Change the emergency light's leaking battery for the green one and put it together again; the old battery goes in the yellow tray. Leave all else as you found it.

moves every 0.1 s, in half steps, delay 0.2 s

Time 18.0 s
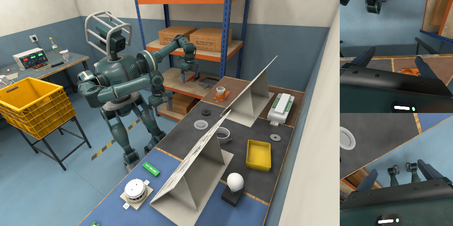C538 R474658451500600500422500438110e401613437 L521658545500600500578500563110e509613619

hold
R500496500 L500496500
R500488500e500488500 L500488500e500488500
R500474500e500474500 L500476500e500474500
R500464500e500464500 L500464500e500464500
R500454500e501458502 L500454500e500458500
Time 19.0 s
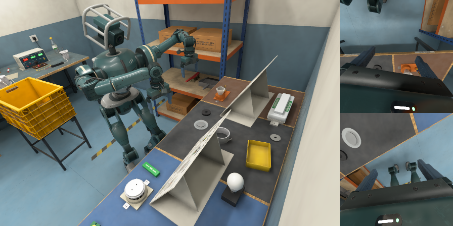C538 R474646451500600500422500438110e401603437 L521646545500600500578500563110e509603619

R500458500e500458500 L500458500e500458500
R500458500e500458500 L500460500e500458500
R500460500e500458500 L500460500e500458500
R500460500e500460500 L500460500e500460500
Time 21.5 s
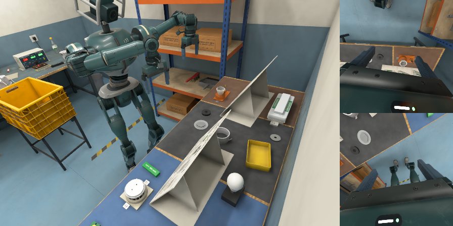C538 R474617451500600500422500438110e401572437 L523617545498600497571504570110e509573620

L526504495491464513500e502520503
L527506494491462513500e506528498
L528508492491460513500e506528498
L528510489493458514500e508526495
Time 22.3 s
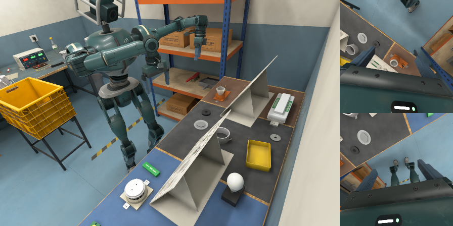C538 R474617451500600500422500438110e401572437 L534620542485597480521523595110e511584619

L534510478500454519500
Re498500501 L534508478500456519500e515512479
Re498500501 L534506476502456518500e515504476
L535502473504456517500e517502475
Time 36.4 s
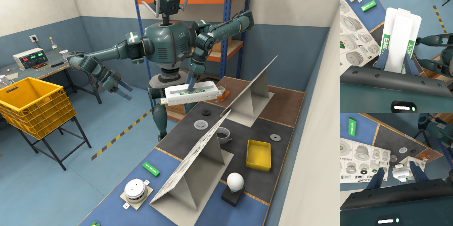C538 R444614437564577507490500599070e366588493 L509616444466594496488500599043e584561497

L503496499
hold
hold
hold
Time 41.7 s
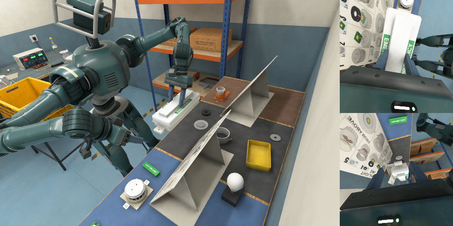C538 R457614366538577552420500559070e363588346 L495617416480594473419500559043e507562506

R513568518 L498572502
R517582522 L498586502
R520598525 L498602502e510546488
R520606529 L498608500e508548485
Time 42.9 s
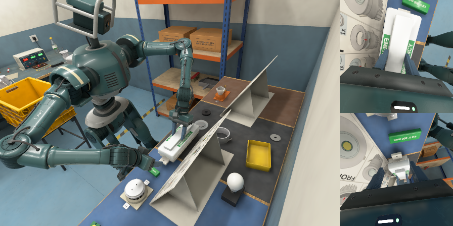C538 R467665379538577552419500559070e375598344 L494669415480594472420500559043e511586500

L500520502e499512494
L500518500
L500510500
hold
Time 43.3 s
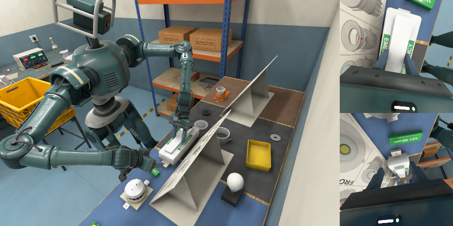C538 R467666380538577552420500559070e376598344 L494674416480594472419500559043e511590499

hold
R507522509500500500488 L500502500500500502515
R513546518 L500500500
R518566528502500500500
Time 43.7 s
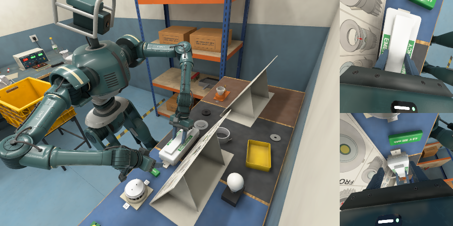C538 R468667380538577551420500559070e376598344 L494675415480594472419500559043e510591499

R521574531
R521566531
R520550527 L497500496
R517534522 L485500480
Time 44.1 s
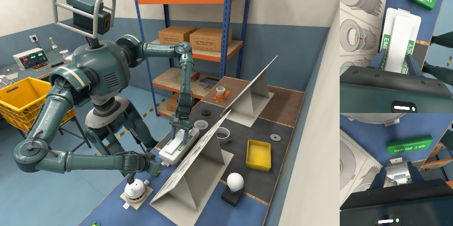C538 R471681386538576552419500559058e384604344 L494675415479594473419500559058e510591499

R512526516 L473500463
R507514509 L470500458
L472500462
L483500478
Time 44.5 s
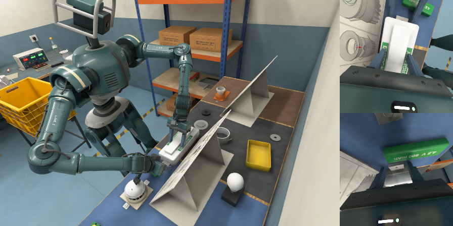C538 R475689390538576552419500559058e390609345 L490675410479594473420499559058e509592495

hold
hold
L502500500
hold
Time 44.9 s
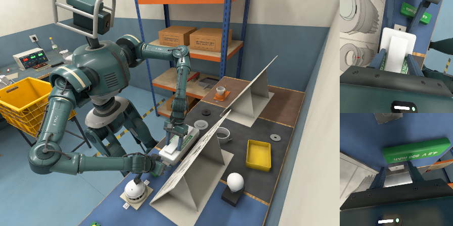C538 R475689391538576552419500559058e391610345 L487675406479594473419499559058e507593490

R500500500500500500460 L500500500500500500460
R500500500500500500460 L498500500500500500460
R500500500500500500460 L500500500500500500460
R500500500500500500460 L500500500500500500460
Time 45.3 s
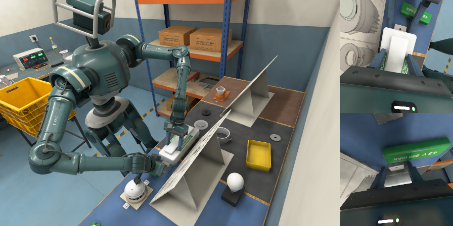C538 R475689391538576552420500559051e391610345 L487675406479594473419500559054e507593490

R500500500500500500460 L500500500500500500490
L500500500500500500490
L500500500500500500490
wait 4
L500494500
L500488500
L500482500
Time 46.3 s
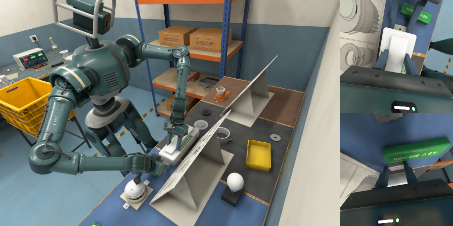C538 R475689391538576552419500559040e390610345 L487675406479594472419500559043e507593490

L500484500
L500484500
L500480500e502484500
L500486500e500486500
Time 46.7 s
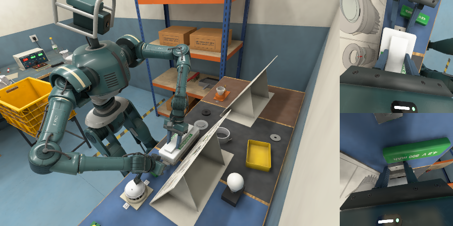C538 R475689391538576552419500559040e391610345 L487672406479594472419500559043e507591490

Le497492496
hold
hold
R500500500500500500520 L505476507
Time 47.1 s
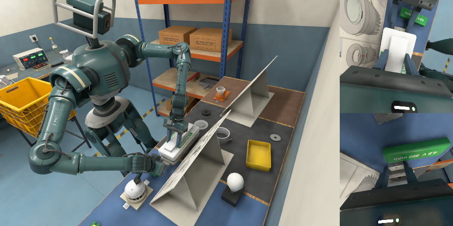C538 R475689391538576552419500559040e391610345 L487670406479594472419500559043e507589490

L510452515
L520436527
L530434542
L543450561
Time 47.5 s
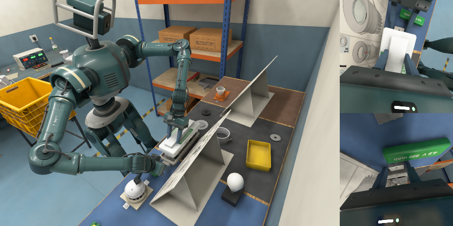C538 R475689391538576552419500559053e390610345 L489663408479594472419500559043e508586493

R498498498 L553468573e517478578
R492482489498500500500 L558482579e514484583
R487462482496500503500 L558488581
R490438487487500510500 L558490581
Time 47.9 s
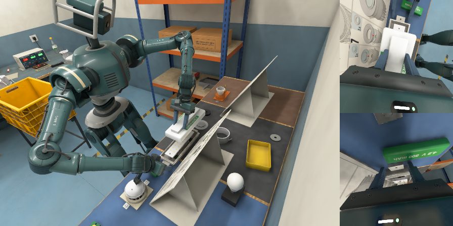C538 R475688390538576552419500559060e390610345 L499653422480594472419500559043e512579507

R498422498480500515500 L560490580
R510424515474500518500 L560490582
R523438533471500522500 L558490581e492496572
R538456551471500522500e603466512 L558490581502500498500e489494566
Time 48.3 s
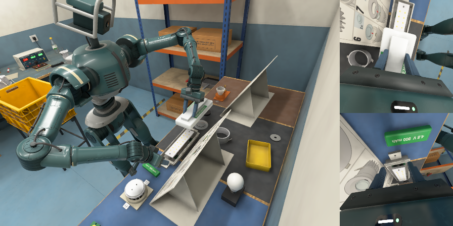C538 R473674388532584543420500559060e388602344 L512651440479594472419500559043e513579525

R547474564473500520500e623470527 L560490578e488502560
R553484573473500520500 L557490577e487504554
R555486575473500520500 L552492569500500500500e487504548
R553488571473500520500 L540494555e489504536
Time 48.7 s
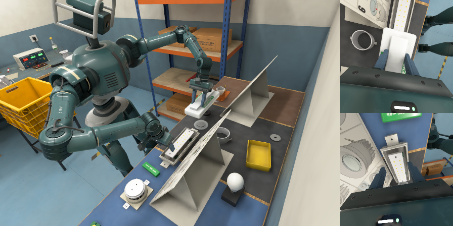C538 R482665400517596524419500559060e408594346 L525649458480594473419500559043e511579540

R548488568476500518500 L528494539e493500521
R538490555482500515500 L513496520
R525492537487500510500 L505498505
R513496518
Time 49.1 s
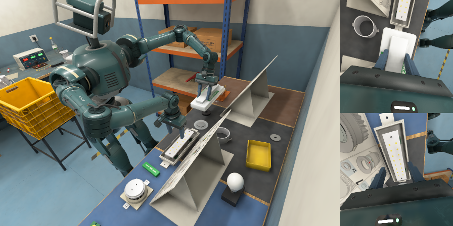C538 R493663415503600505419500559060e435590361 L533647468480594472420500559043e509580549

R505498505498500500500
hold
hold
hold
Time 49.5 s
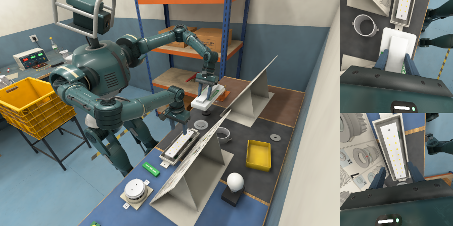C538 R496662419500600500420500559060e443589368 L533647468480594472420500559043e509580549

R500520498
R500542498
R500558498
R500564498
R498558500
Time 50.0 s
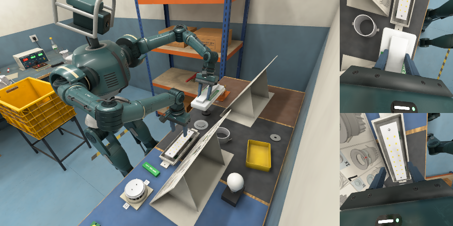C538 R496666419500600501420500559060e443591369 L533647468480594472420500559043e509580549

R500546500
R500536500
R500528500
R500514500
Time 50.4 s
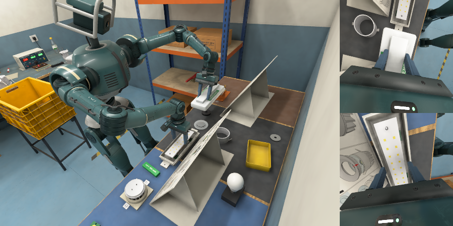C538 R496678418500600500419500559060e444598370 L533647468480594472420500559043e509580549

R500504500
hold
R498500500500500500460
R500500500500500500460
R500500500500500500460
hold
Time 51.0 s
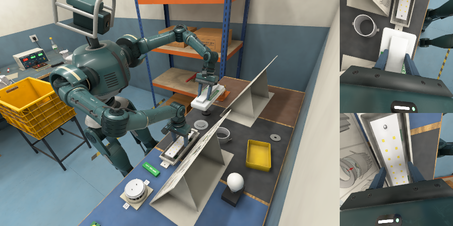C538 R496682419500600501419500559060e444600371 L533647468480594472420500559043e509580549

hold
R500500500500500500460
R500500500500500500490
R500500500500500500490
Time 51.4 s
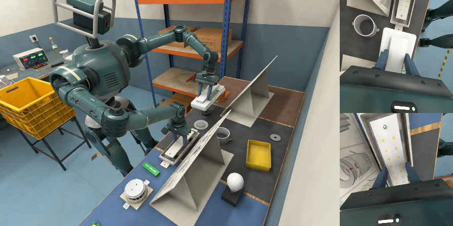C538 R496682419500600501419500559048e444600371 L533647468480594472420500559043e509580549

R500500500500500500490
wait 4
R500474500
R492450503
R464450519
R433468538
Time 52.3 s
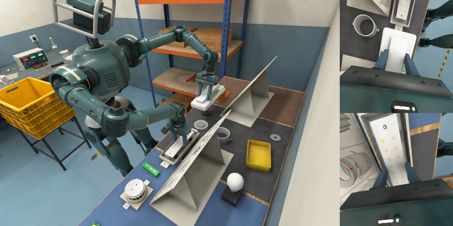C538 R496680419500600501419500559047e444599370 L533647468480594472420500559043e509580549

R416490548
R414512549
R436542535e503518506
R465562521
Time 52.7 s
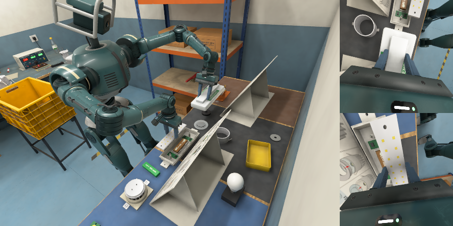C538 R483673426500600500419500559047e441595367 L533647468480594472420500559043e509580549

R487558510
R498544502
R500536500
R500528500
